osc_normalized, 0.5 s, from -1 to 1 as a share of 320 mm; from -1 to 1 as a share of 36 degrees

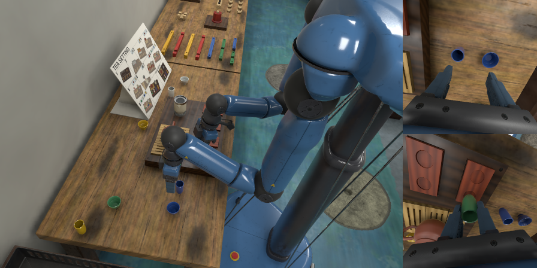R 359 42 104, 15 14 -98, -66 76 0, 30. L 390 230 117, 0 0 -100, -19 98 0, 67. Base. Camera 161 761 985, 18 -66 -73, -94 -34 8

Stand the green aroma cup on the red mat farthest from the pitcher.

[0.002, 0.009, -0.029, -0.018, 0.004, -0.001, 0.45, 0.000, 0.000, 0.000, 0.000, 0.000, 0.000, -0.43, 0.000, 0.000, 0.000]
